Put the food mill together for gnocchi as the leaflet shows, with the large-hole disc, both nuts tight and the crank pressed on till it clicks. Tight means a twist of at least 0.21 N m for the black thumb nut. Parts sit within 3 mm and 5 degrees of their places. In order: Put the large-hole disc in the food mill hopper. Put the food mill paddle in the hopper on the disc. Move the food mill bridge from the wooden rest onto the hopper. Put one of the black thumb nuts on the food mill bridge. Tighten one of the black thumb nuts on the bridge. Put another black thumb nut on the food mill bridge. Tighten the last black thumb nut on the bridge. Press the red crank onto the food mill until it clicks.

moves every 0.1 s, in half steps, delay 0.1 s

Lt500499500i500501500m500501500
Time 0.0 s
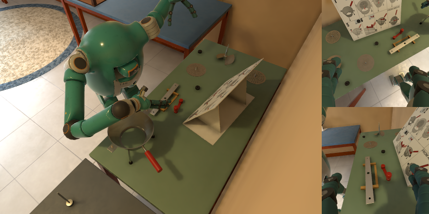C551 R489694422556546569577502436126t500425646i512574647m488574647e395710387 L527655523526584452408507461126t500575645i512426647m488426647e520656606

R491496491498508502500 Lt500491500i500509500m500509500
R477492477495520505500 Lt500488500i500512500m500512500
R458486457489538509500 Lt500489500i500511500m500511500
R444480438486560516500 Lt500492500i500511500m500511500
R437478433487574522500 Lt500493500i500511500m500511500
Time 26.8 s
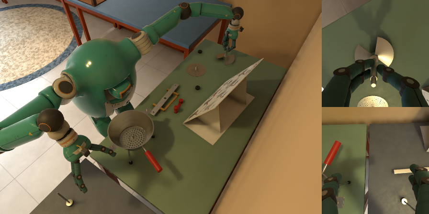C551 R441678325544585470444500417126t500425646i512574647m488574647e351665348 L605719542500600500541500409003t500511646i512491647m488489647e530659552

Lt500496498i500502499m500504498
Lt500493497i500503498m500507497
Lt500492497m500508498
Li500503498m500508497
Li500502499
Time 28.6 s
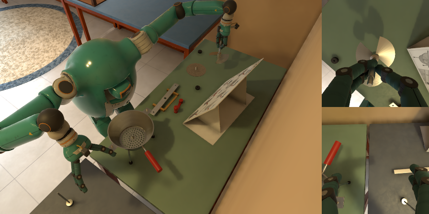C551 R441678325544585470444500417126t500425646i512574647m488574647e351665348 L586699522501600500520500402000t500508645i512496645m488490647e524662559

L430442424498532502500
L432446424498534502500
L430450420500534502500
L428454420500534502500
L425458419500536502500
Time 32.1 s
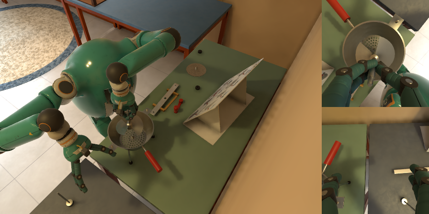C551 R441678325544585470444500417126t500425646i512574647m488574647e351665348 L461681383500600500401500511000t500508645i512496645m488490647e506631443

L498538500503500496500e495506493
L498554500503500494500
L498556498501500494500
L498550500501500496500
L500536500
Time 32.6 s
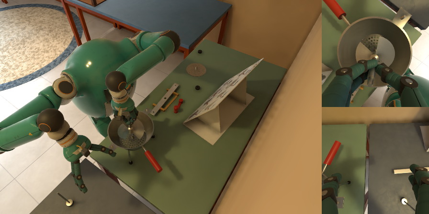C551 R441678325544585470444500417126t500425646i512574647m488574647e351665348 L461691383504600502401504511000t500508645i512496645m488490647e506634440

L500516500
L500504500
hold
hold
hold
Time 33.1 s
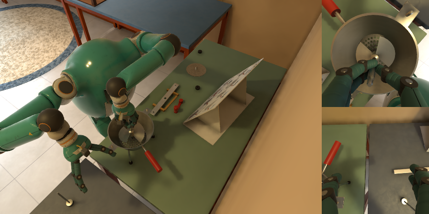C551 R441678325544585470444500417126t500425646i512574647m488574647e351665348 L460696384505600502401505511000t500508645i512496645m488490647e506636439

L500502500500500498500
L500508500501500496500
L498508500
L498506500
L498506500
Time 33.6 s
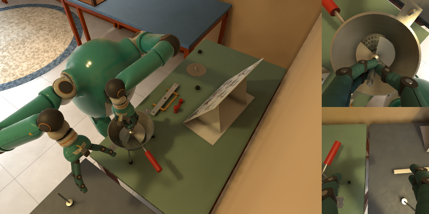C551 R441678325544585470444500417126t500425646i512574647m488574647e351665348 L460698383507600503401506511000t500508645i512496645m488490647e506636439

L500504502
L500504502
L500502500
L500504500
L500506500
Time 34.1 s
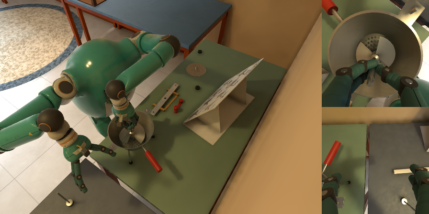C551 R441678325544585470444500417126t500425646i512574647m488574647e351665348 L460699384507600503401506511000t500508645i512496645m488490647e506637439

L500508500
L500508500
L500510500
L500510500
L500510500
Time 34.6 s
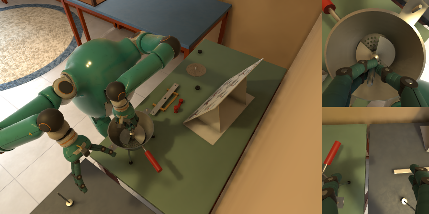C551 R441678325544585470444500417126t500425646i512574647m488574647e351665348 L460701384507600503401506511000t500508645i512496645m488490647e506638438

L500510500
L500508500
L500506500
hold
hold
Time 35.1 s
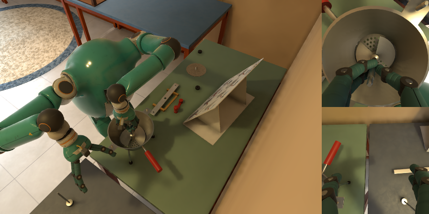C551 R441678325544585470444500417126t500425646i512574647m488574647e351665348 L460704384507600503401506511000t500508645i512496645m488490647e507639438

L500500500
hold
L500502500
Lt500499498i500497500m500502498
L500504500t500508500i500489501m500495500
L500506500t500514501i500484502m500490500
Lt500514501i500484502m500489501
L500504500t500508500i500489501m500491500
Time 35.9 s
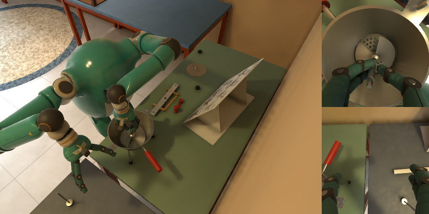C551 R441678325544585470444500417126t500425646i512574647m488574647e351665348 L460705384507600503401506511010t500514645i512488646m488486646e507640437

L500504500t500503500i500496500m500496500
L500504500m500499500
L500504500
Lm500501500
hold
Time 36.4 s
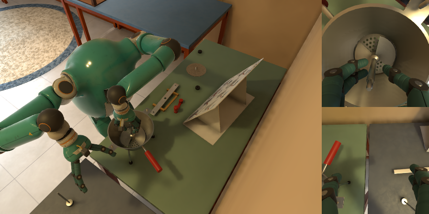C551 R441678325544585470444500417126t500425646i512574647m488574647e351665348 L460706384507600503401506511027t500522645i512478647m488478647e507640437

hold
L500480500
L500458502t500504500i500496500m500495500
L505432507t500509500i500491500m500491500
L514422518498502500500m500491500e508458533
L538440546494508501500
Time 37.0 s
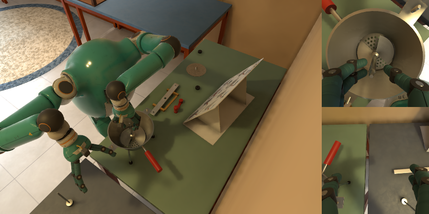C551 R441678325544585470444500417126t500425646i512574647m488574647e351665348 L461698384507600503401506511034t500526645i512475647m488475647e507637439

L559470571490512503500
L571490586487518506500t500501500
L573500588483522506500e600504611
L571504588481524506500e591514618
L569506586481526508500e584526629
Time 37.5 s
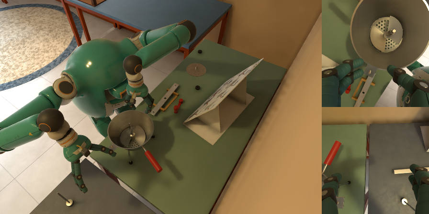C551 R441678325544585470444500417126t500425646i512574647m488574647e351665348 L475690402503600491403505524045t500531645i512470647m488469647e526632461

L571516586483526510500e575540638
L573520586481526510500e561550650
L571526586481526510500e546558662
L569532584483526512500e522558663
L568536580485526512500e498550663
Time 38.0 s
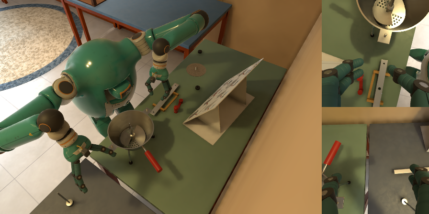C551 R441678325544585470444500417126t500425646i512574647m488574647e351665348 L494694425489596474411503546045t500531645i512469647m488469647e545643500

L568542580487524512500e475540658
L566546578489520511500
L564548579493516509500
L564550577497510504500
L561550573
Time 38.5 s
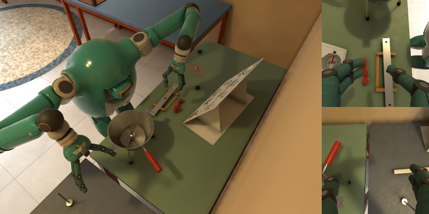C551 R441678325544585470444500417126t500425646i512574647m488574647e351665348 L511705446473590466422500562045t500531645i512469647m488469647e537653540

L557548570
L552542562e458502548
L538532546
L524522529
L512510515
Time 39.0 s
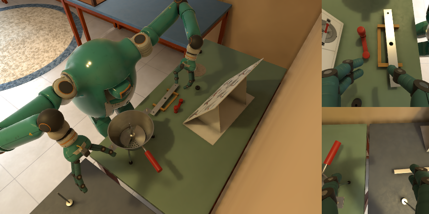C551 R441678325544585470444500417126t500425646i512574647m488574647e351666348 L524716463472590466423500563045t500531645i512469647m488469647e525653556

hold
hold
hold
B500498501
B499493504
B498486508
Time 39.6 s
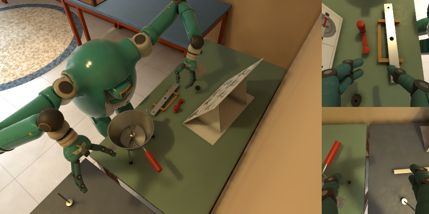C551 R441678325544585470444500417126t500425646i512574647m488574647e351665347 L526718465472590466423500564045t500531645i512469647m488469647e524653556

B497479511
B497473514
B497469517
B497467518
B496466518
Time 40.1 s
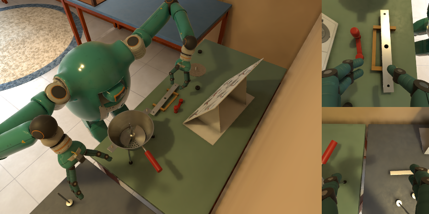C551 R438678319545585472448500415126t500425646i512574647m488574647e347665337 L517718463474590465420500560045t500531645i512469647m488469647e511653554

B496468517
B497473515
B498479512
B499485509
B499492505
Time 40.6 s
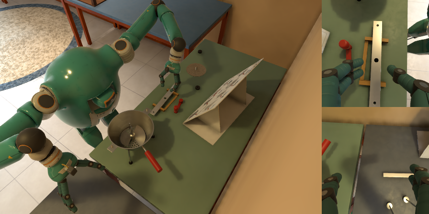C551 R434678311547585475453500412126t500425646i512574647m488574647e343665324 L504718459476590464417500555045t500531645i512469647m488469647e493653550

L502500502
hold
hold
hold
hold
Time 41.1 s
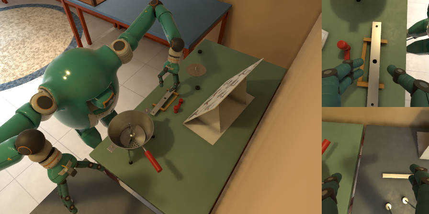C551 R435678310547585475454500411126t500425646i512574647m488574647e342665322 L503718459476590463416500554045t500531645i512469647m488469647e491653549

hold
hold
L500502500502500500500
L498512496509500493500
L495524491520500485500
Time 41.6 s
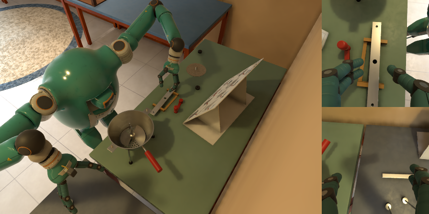C551 R434678310547585475454500411126t500425646i512574647m488574647e342665322 L503718459476590464416500554045t500531645i512469647m488469647e491653549

L490540483536500477500
L487552479545500472500
L491556479539500473500
L494550485530500478500
L495540493517500488500
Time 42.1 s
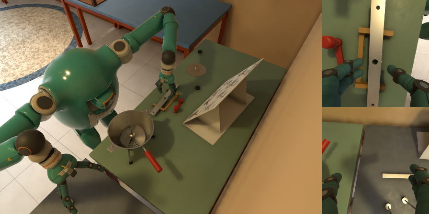C551 R434678310546585475454500411126t500425646i512574647m488574647e342665322 L501729455495600493416499555045t500531645i512469647m488469647e508657533

L498530498t500496500i500504500m500504500
L500516502t500495500i500505500m500505500
L500506500t500495500i500505500m500505500
Lt500495500i500505500m500505500
Lt500495500i500505500m500505500
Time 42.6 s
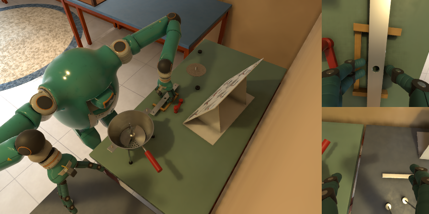C551 R434678310547585475454500411126t500425646i512574647m488574647e342665322 L501736455500600500416500555037t500527645i512474647m488473647e514660527

Lt500495500i500505500m500505500
Lt500501500i500505500m500505500
Lt500501500i500505500m500505500
Lt500492497i500505498m500505498
Lt500482494i500509497m500509497
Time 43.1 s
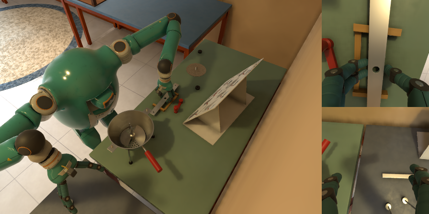C551 R434678310547585475454500411126t500425646i512574647m488574647e342665322 L501736455500600500417500555028t500524646i512479647m488479647e514661527

Lt500475490i500514494m500514494
Lt500478491
Li500516494m500516494
Lt500480492
L500498500
L500496500
L500478500
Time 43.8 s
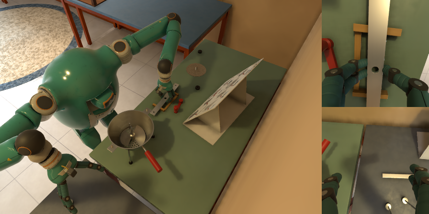C551 R434678310547585475454500411126t500425646i512574647m488574647e342665322 L501736455500600500416500555024t500521645i512480646m488479646e514661527

L500458500
L500430500
L498408500
L498392500500502500500
L498390500
